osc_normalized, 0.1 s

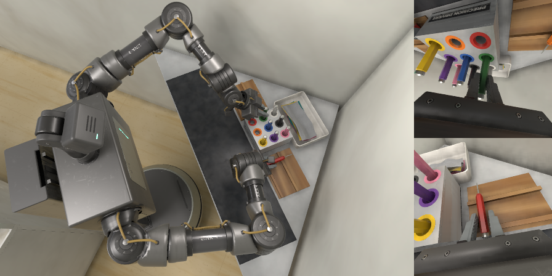R 615 -140 843, 71 -1 -70, 0 -100 1, 25. L 658 41 946, 65 -28 -71, 40 92 0, 16. Base. Camera 308 -351 1969, 8 35 -93, 93 -37 -6

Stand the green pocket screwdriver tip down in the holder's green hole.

[0.001, -0.002, -0.006, 0.000, 0.000, 0.000, 0.55, 0.001, 0.000, -0.029, 0.000, 0.000, 0.000, 0.81, 0.000, 0.000, 0.000]
